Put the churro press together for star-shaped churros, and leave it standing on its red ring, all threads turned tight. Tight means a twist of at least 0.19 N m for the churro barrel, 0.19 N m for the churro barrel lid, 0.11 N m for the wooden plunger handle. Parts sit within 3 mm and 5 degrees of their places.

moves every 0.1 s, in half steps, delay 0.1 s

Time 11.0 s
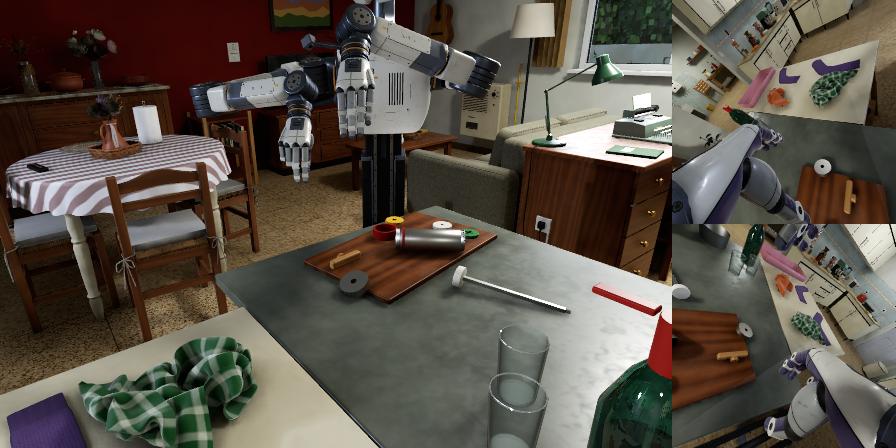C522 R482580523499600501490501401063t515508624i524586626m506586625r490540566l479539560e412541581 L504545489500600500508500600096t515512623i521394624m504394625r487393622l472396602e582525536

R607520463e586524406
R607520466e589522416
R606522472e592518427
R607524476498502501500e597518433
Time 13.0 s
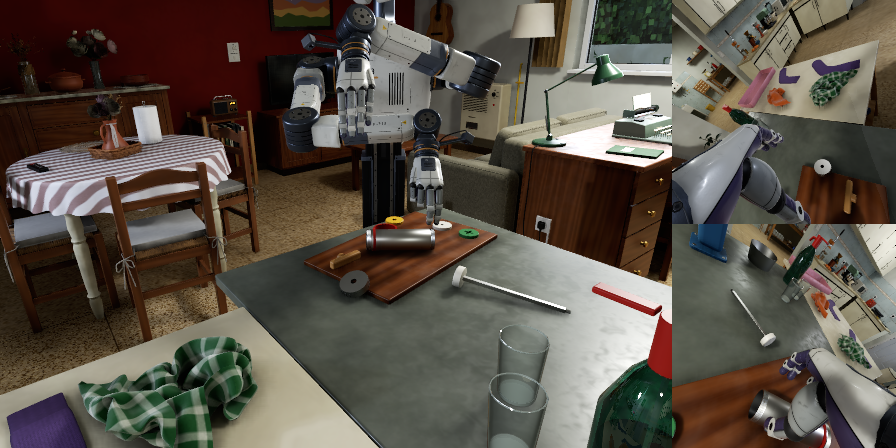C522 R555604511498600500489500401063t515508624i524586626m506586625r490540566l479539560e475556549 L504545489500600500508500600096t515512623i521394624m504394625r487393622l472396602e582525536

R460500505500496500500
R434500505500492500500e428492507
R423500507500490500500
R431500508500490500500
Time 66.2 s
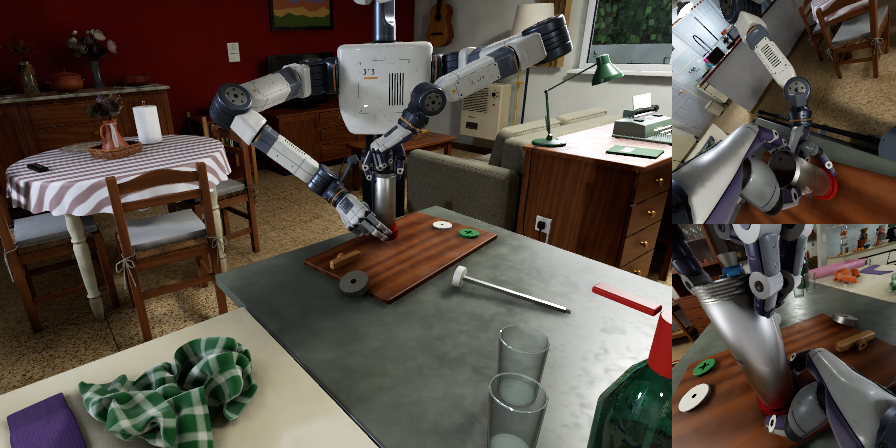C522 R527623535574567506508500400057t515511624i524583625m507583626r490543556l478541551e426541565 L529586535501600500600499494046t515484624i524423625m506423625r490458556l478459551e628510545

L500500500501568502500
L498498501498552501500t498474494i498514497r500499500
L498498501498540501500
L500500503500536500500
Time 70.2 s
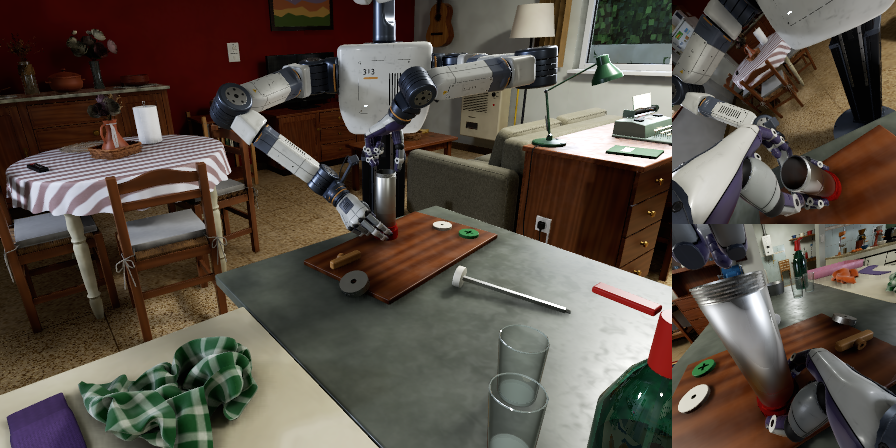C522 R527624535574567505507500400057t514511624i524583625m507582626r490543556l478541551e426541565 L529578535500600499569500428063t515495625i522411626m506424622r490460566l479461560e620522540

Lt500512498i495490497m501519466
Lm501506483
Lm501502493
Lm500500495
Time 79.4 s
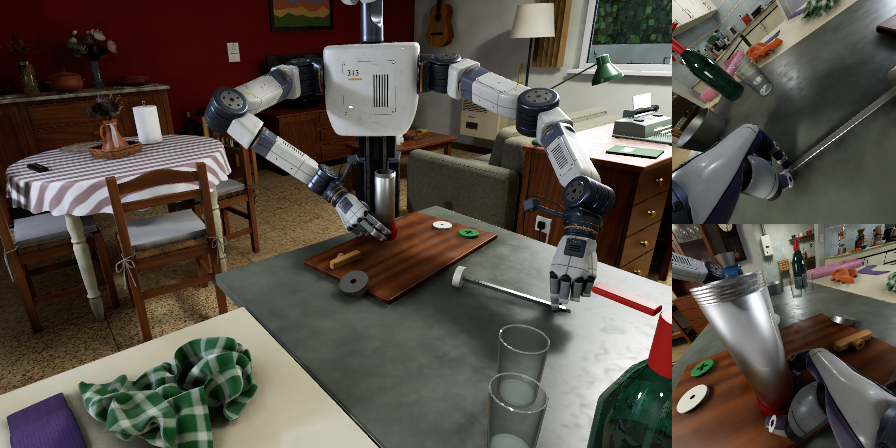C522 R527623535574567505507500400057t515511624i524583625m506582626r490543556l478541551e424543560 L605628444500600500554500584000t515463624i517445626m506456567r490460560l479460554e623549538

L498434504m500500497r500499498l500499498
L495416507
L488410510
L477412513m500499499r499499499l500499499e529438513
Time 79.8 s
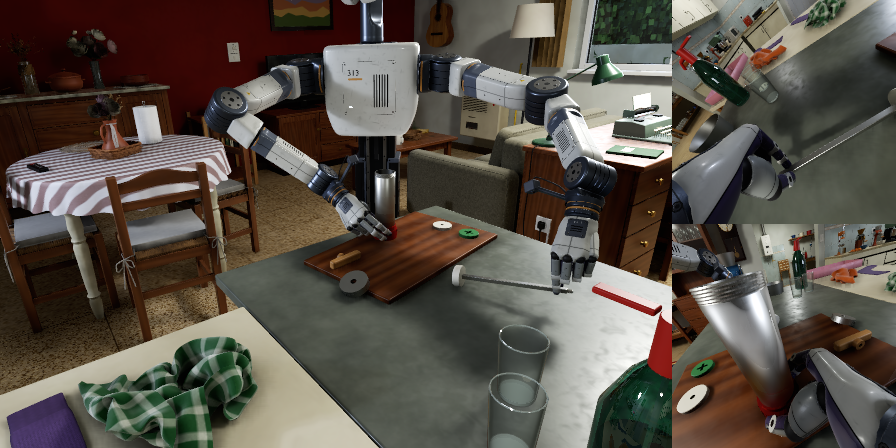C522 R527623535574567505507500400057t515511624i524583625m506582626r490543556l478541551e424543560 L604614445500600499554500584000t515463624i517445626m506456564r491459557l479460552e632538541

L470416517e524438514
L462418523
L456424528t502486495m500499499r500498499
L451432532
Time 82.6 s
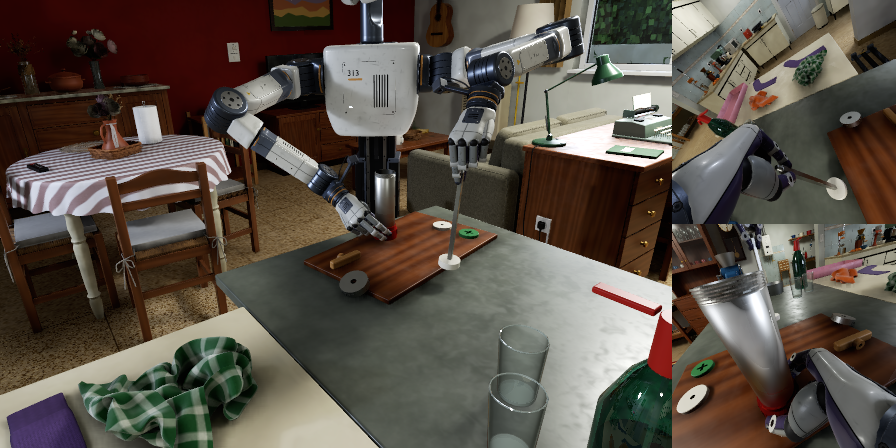C522 R527623535574567505507500400057t515511624i524583625m506582626r490543556l478541551e424543560 L561569472500600500554500584000t516464624i517445626m506455562r490457556l478459551e636508546

L500496500500502500500
L500492503
L498484507498504501500
L496472511497510503500
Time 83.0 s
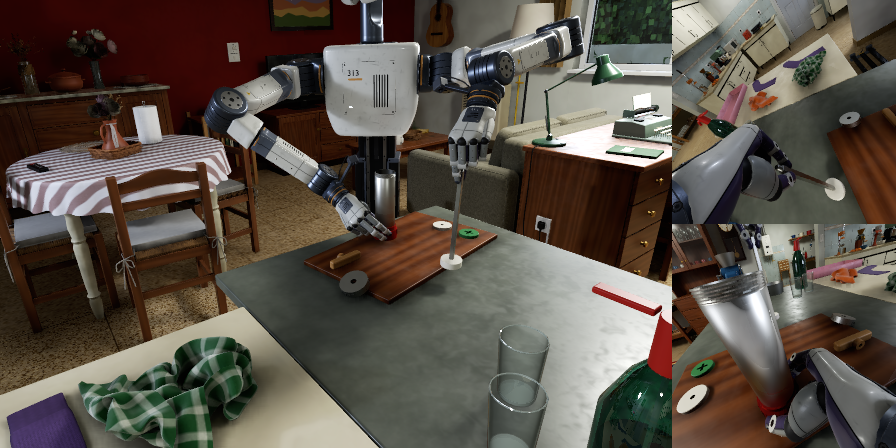C522 R527623535574567505507500400057t515511624i524583625m506582626r490543556l478541551e424543560 L561569472500600500555500584000t516464624i517445626m506455562r490457556l478459551e636508547

L494458518497516503500
L493444526495520504500
L490432532494524505500e518488522
L489424540494530505500e519488523
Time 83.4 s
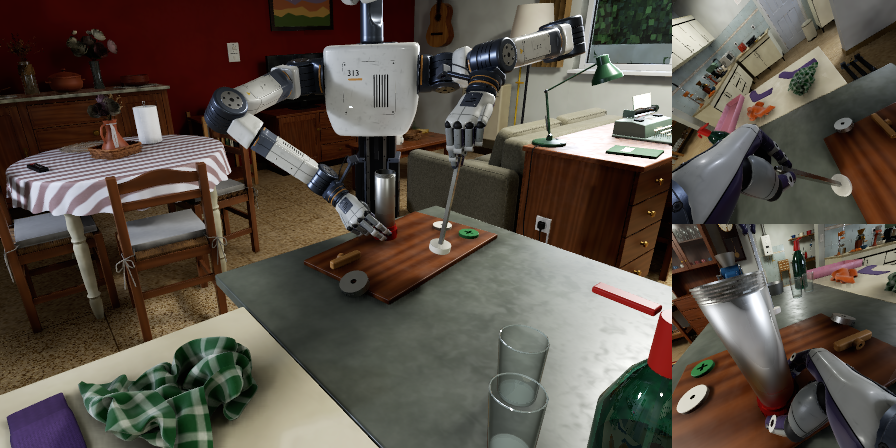C522 R527623535574567505507500400057t515511624i524583625m506582626r490543556l478541551e424543560 L559560476498600497563504577000t516464624i517445626m506455562r490457556l478459551e639507549

L484420547495534507500e518492522
L484424550494536508500e517496520
L484428552494538508500
L483434555495536509500
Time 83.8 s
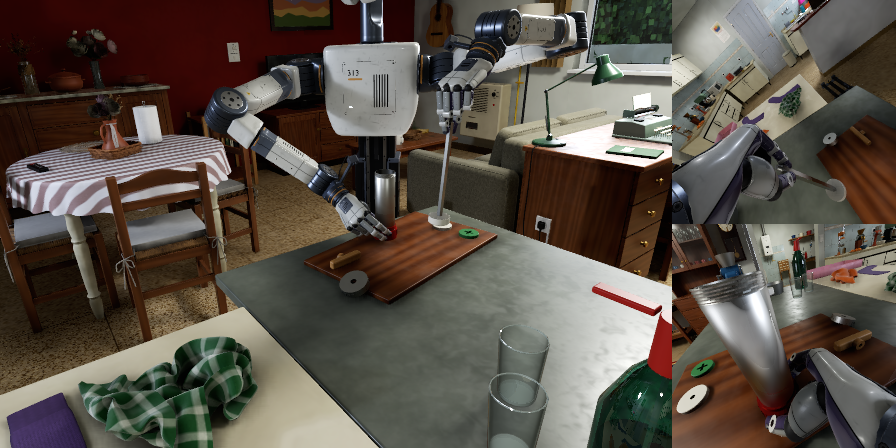C522 R527623535574567505507500400057t515511624i524583625m506582626r490543556l478541551e424543560 L556542487491599492581512557000t516464624i517445626m506455562r490457556l478459551e643505555

L482442556495538509500
L482452556496538511500
L482460556498538510500
L482468556498536510500
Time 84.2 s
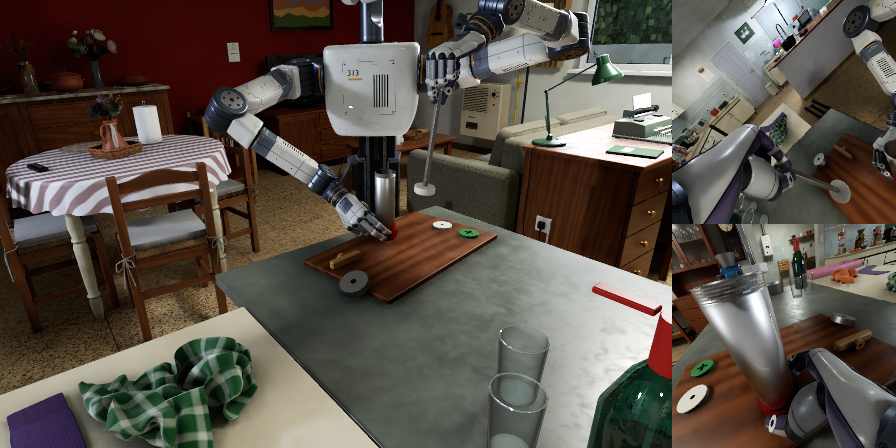C522 R527623535574567505507500400057t515511624i524583625m506582626r490543556l478541551e424543560 L551530499482598492593520533000t516464624i517445626m506455562r490457556l478459551e646507557

L482472556499538511500
L482478556499538511500e503506500
L483480555499538511500
L482486554500538510500
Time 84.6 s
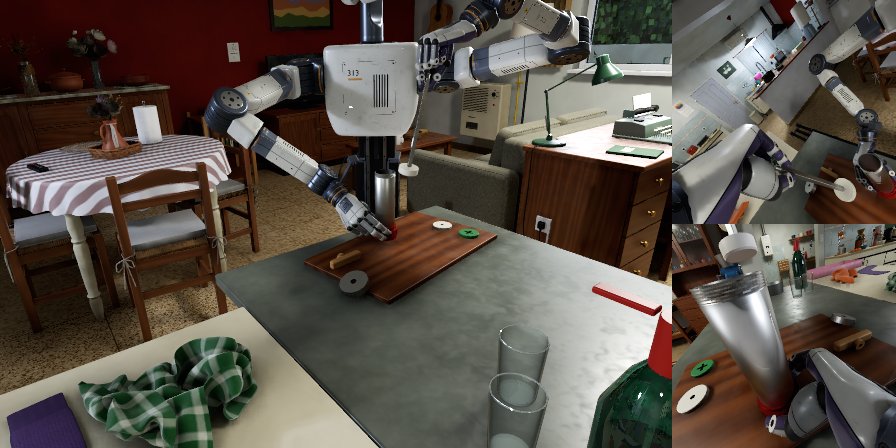C522 R527623535574567505507500400057t515511624i524583625m506582626r490543556l478541551e424543560 L548525509474597495596526509000t516464624i517445626m506455562r490457556l478459551e646508557

L482492551502536512500
L483494548502536512500
L486496545502536512500
L486502540503534510500
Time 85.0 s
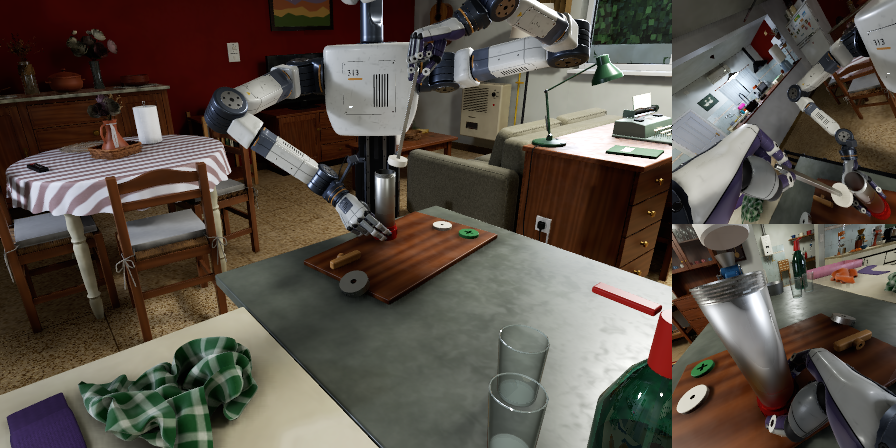C522 R527623535574567505507500400057t515511624i524583625m506582626r490543556l478541551e424543560 L544523521466594503593534483000t516464624i517445626m506455562r490457556l478459551e645511555

L488508533504528507500e490504488
L492510525502522506500
L494510518501516504500
L496510511503510503500
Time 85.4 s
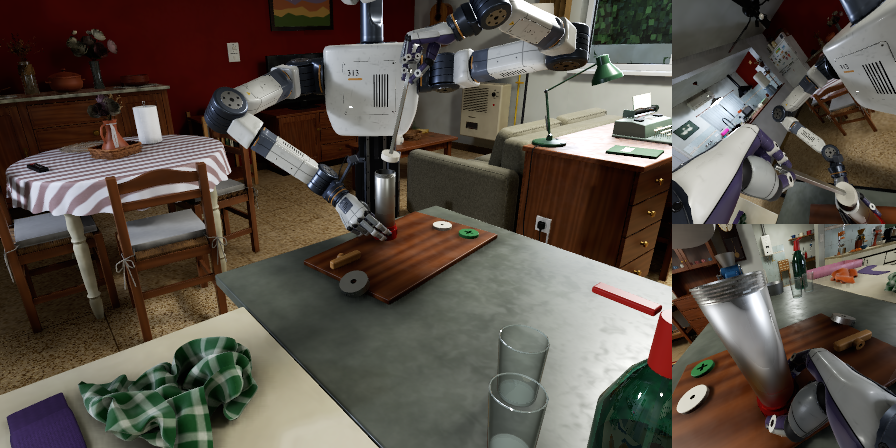C522 R527623535574567505507500400057t515511624i524583625m506582626r490543556l478541551e424543560 L541524528462592512585539465000t516464624i517445626m506455562r490457556l478459551e644512553

L497510505
L498506501500502500500
hold
hold
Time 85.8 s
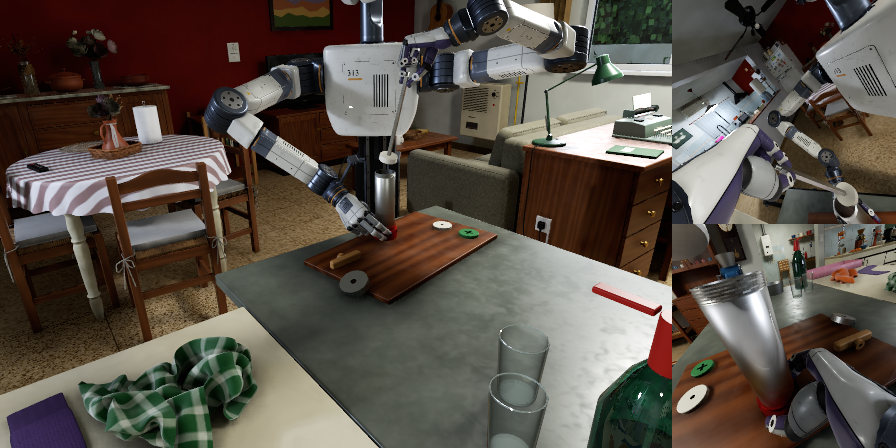C522 R527623535574567505507500400057t515511624i524583625m506582626r490543556l478541551e424543560 L540526530462591514583541461000t516464624i517445626m506455562r490457556l478459551e643514552

L498502494
L494504489
L490504488e487512485
L489504486e486512483
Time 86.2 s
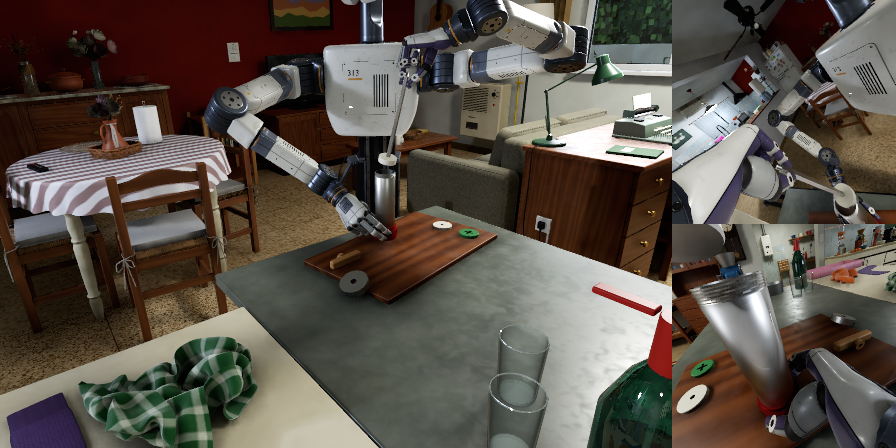C522 R527623535574567505507500400057t515511624i524583625m506582626r490543556l478541551e424543560 L540526529462591514583540461000t516464624i517445626m506455562r490457556l478459551e642514551

L490504485e489510486
L490504485e488500489
L490504488e490498490
L491502489e491498492
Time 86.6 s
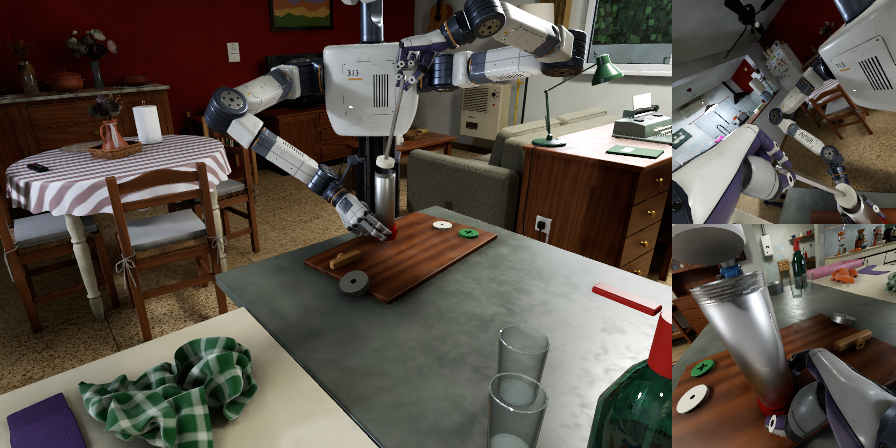C522 R527623535574567505507500400057t515511624i524583625m506582626r490543556l478541551e424543560 L537527525462591514583540461000t516463624i517445626m506455562r490457556l478459551e639515548

Le496502495
hold
hold
hold
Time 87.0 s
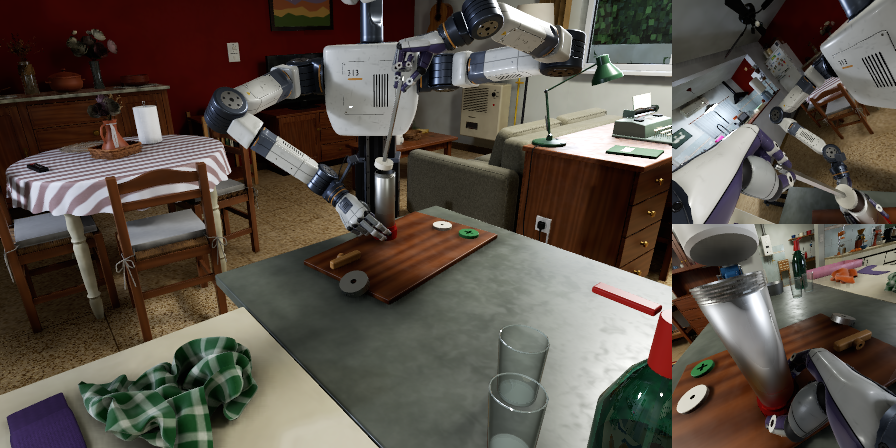C522 R527623535574567505507500400057t515511624i524583625m506582626r490543556l478541551e424543560 L536527524462591514583540461000t516463624i517445626m506455562r490457556l478459551e639516547

hold
L498502504
L496502508
L499506508
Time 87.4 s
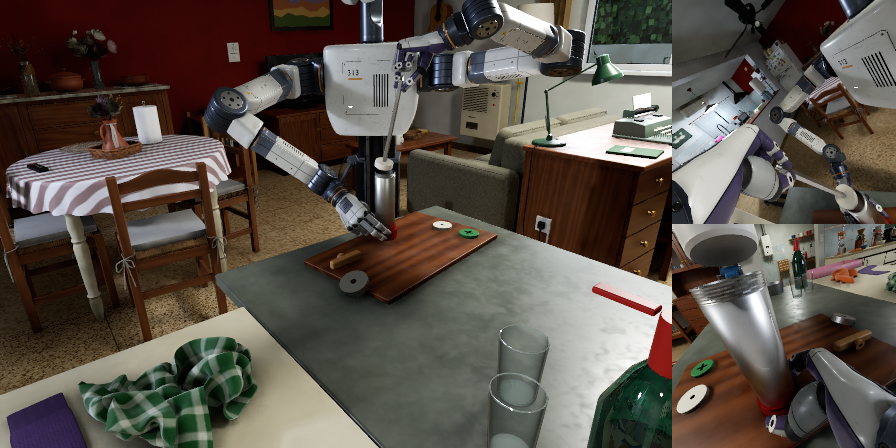C522 R527623535574567505507500400057t515511624i524583625m506582626r490543556l478541551e424543560 L536528525462591514583540461000t516463624i517445626m506455562r490457556l478459551e639516547

L499508506
L500510503
L500510500
L505508496
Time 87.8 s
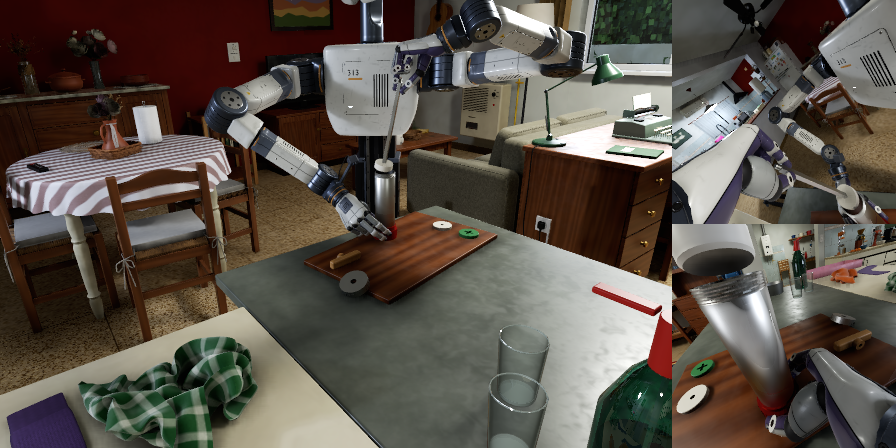C522 R527623535574567505507500400057t515511624i524583625m506582626r490543556l478541551e424543560 L536529526462591514583540461000t516463624i517445626m506455562r490457556l478459551e639516547

L507504496
L510500497
L510500497
L509500495
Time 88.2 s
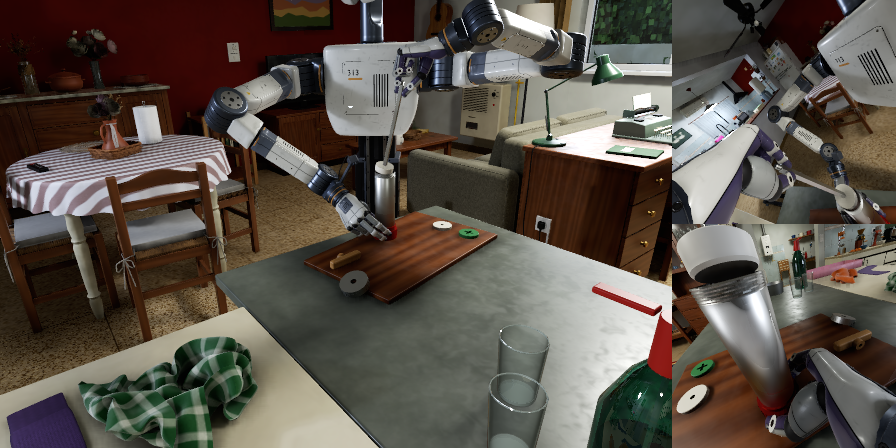C522 R527623535574567505507500400057t515511624i524583625m506582626r490543556l478541551e424543560 L537530525462591514583541461000t516463624i517445626m506455562r490457556l478459551e640517548

L509502495
L507504496
L504508499
L502510499
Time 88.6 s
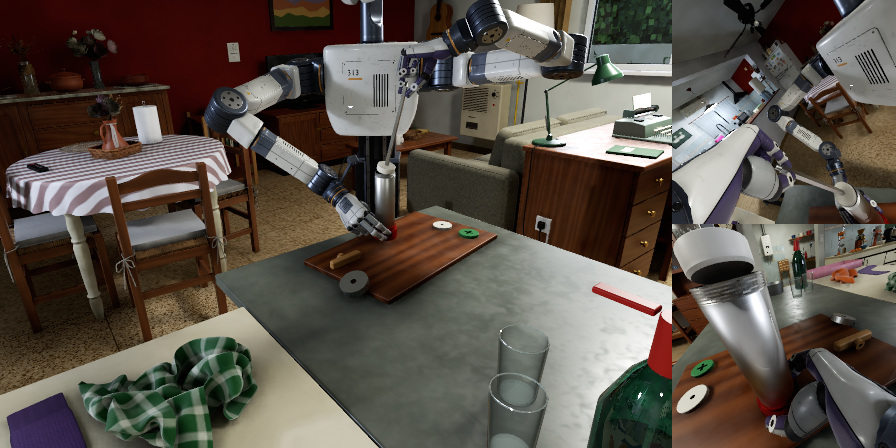C522 R527623535574567505507500400057t515511624i524583625m506582626r490543556l478541551e424543560 L539531524462591514583541461000t516463624i517445626m506455562r490457556l478459551e641518549

L502510499
L502510499
L502508499
hold
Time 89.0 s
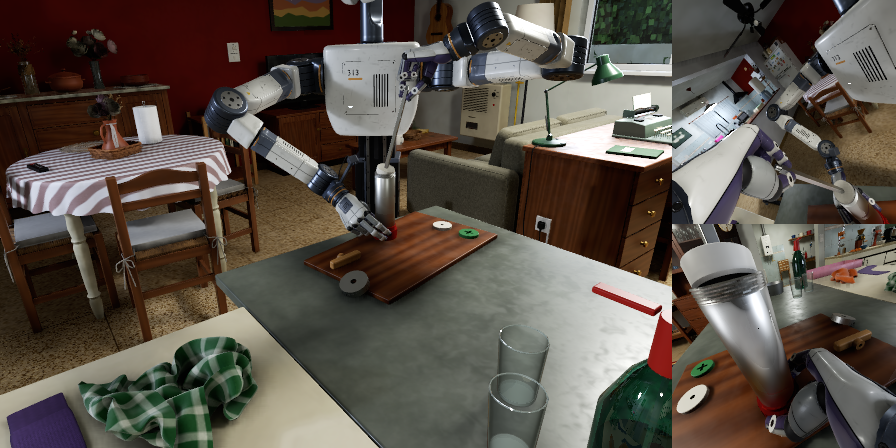C522 R527623535574567505507500400057t515511624i524583625m506582626r490543556l478541551e424543560 L539533524462591514583541461000t516463624i517445626m506455562r490457556l478459551e641519549

hold
L501500502
hold
L500500500
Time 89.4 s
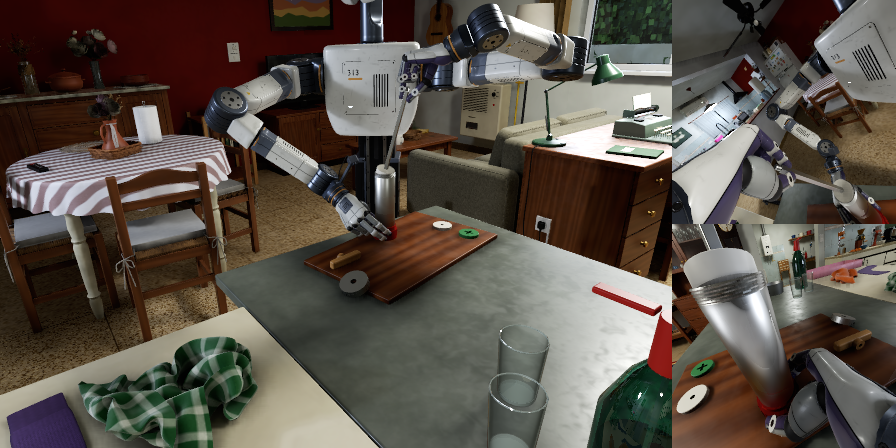C522 R527623535574567505507500400057t515511624i524583625m506582626r490543556l478541551e424543560 L540534524462591514583541461000t516463624i517445626m506455562r490457556l478459551e641519549

L492504506499500496500
L486510514495500488500
L479516522490500482500
L475520526491500479500e484472490
